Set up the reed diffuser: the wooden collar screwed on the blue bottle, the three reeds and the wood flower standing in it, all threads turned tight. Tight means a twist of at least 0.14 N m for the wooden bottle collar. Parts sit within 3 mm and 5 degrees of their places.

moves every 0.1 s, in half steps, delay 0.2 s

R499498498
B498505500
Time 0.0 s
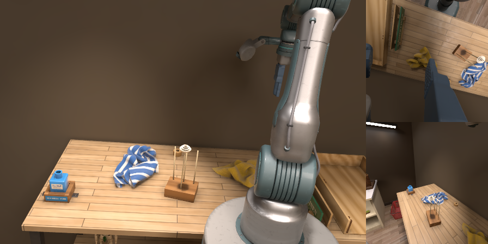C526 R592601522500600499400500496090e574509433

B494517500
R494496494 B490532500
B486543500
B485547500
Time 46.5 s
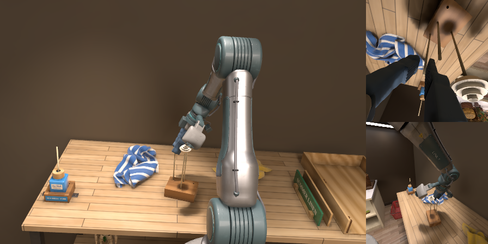C526 R507670530460592498503499400016e540554456

hold
hold
hold
hold
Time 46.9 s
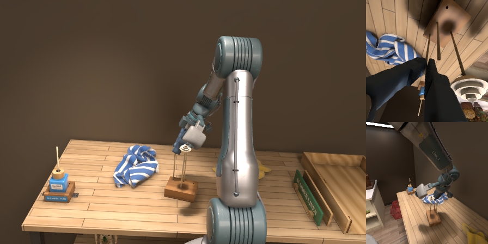C526 R508670530460592498503499400004e540554456

hold
hold
R499466498
R499432498
R498408497
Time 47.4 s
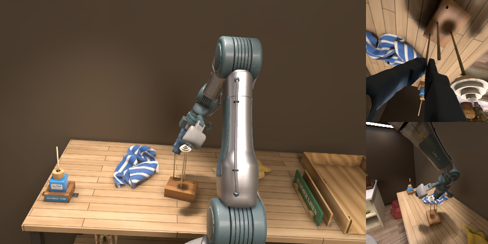C526 R508670530460592498503499400003e540554456

R492400493500502500500
R470406492500506500500
R445422487498508501500
R420450480499512503500
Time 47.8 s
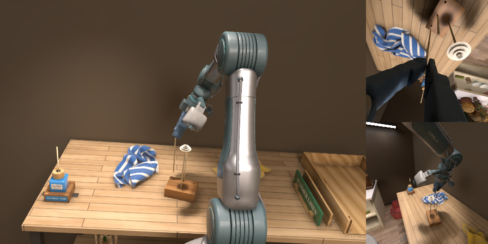C526 R506650529460592498502499400003e541549447

R403476478501514502500
R398490477501516502500
R398494477499516503500
R400496476500516504500
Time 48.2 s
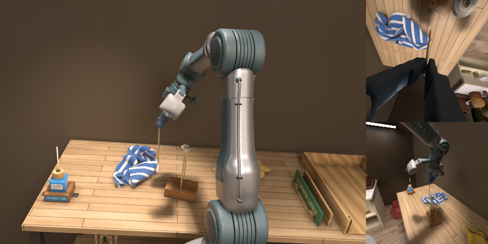C526 R488642526461592502492499400003e536546440

R400496476500516504500
R400494476499516503500
R398494477501516502500
R398496477501518502500
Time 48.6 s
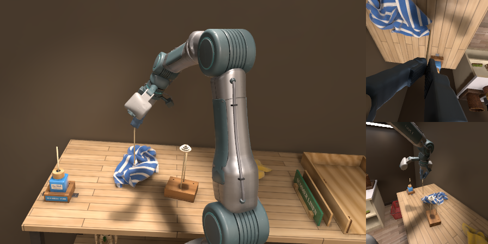C526 R466641521460592507480499402003e530546437

R400496476500518504500
R401494475500516504500
R401494475499516503500
R400494476499516503500
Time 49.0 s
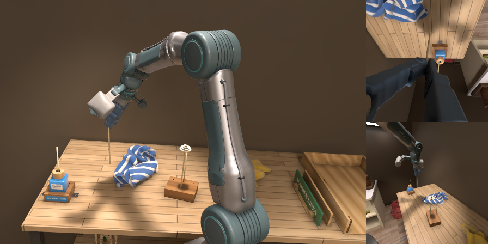C526 R444641517461591512467499406003e522548437

R400496478501516502500
R405496477501514502500
R412494478499514503500
R430494482500512504500
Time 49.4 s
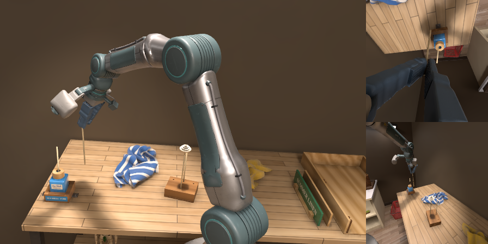C526 R421640513463591517455499411003e511551438

R451494486501508502500
R477496492501504502500
R495496496
hold
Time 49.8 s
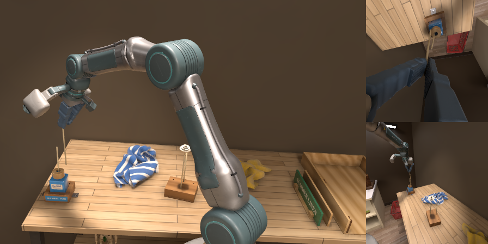C526 R407639510464591520449499414003e502556439

hold
hold
hold
hold
R505496497
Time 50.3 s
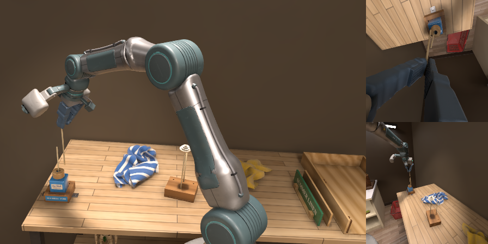C526 R407640510463591520448498414003e502556439

hold
hold
hold
R492502490498502501500
R484508484498504501500
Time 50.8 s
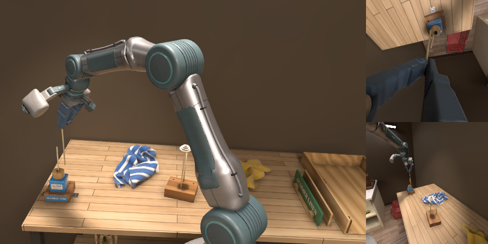C526 R407639510463591520448498414003e502555438

R481512483498506501500
R484514484498506501500
R492518490498506501500
R500524496501504502500
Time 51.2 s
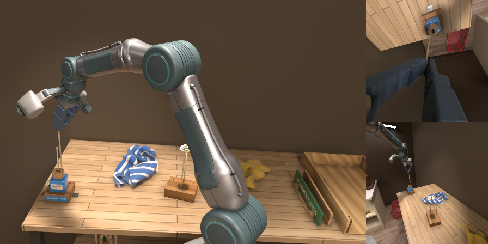C526 R404641508464591520446497416003e500556438

R503534498501504502500
R503544498500508500500
R504562500500510500500
R506572499498510501500
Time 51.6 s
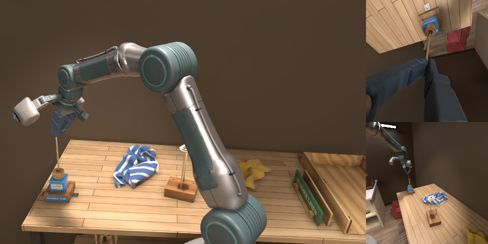C526 R403647507464591521443496418003e498558439

R505564497
R505548497500504500500
R503534498
R503526496
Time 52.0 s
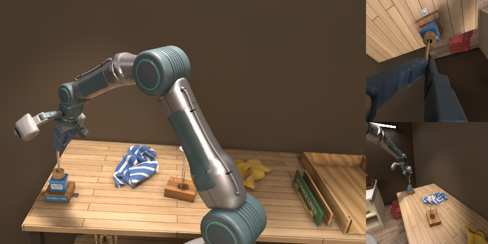C526 R403662507465591522438496422003e494561441

R503514496
R503502496500500500510
R503498498
hold
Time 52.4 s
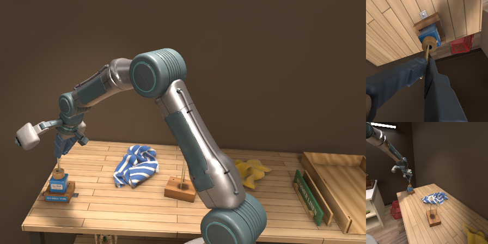C526 R404668507466591523437496423003e493563442

hold
hold
hold
hold
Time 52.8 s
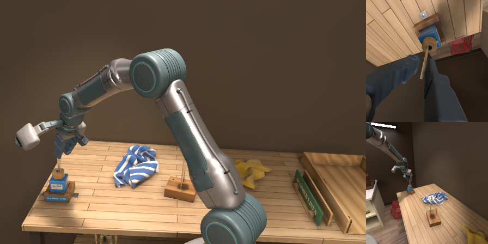C526 R404668507466591523437496423016e492563442

hold
R509466491
R517436486500498500500
R540420485501492502500
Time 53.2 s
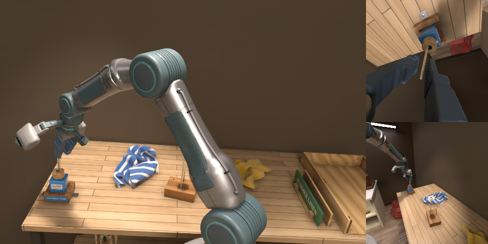C526 R404668507466591523437496423016e493563442

R561428491500484500500
R575454504502474499500
R582480516502468499500
R585492521502464499500
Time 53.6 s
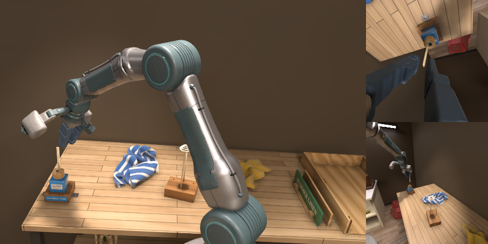C526 R411654504464591521442496419016e502555437

R585492521501464497500
R586492518501464497500
R586492518501462497500
R587492520502462499500
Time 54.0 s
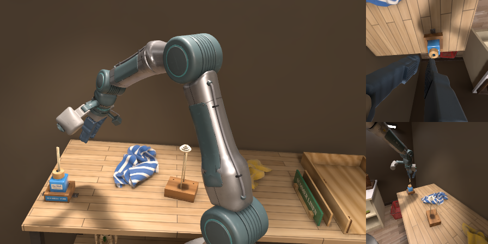C526 R429651508460591512465497407016e513551438

R587492520502464499500
R587492520501464497500
R586492518501464497500
R586492518502464499500
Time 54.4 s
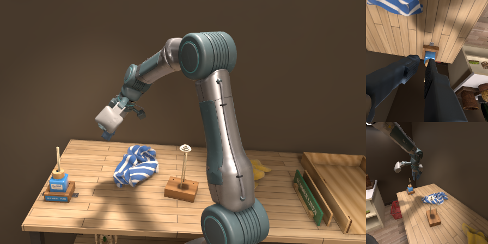C526 R447650513457591501492498400016e521549440

R587492520502462499500
R587492520503462496500
R587494520503464496500
R586494518501464497500
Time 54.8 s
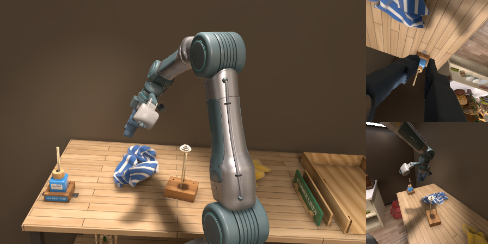C526 R465648517458590490520498402016e527550445

R589492519501464497500
R589492519501464497500
R589494519502462499500
R587494520503462498500
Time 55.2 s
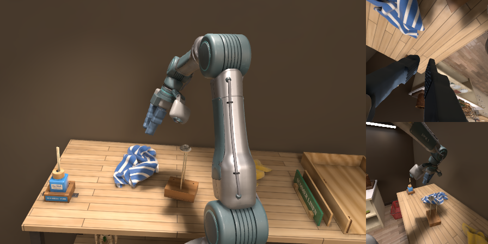C526 R484647522463591480546499411016e532552450

R584496519503464496500
R579506518501464497500
R573520516501464497500
R565532514502464499500
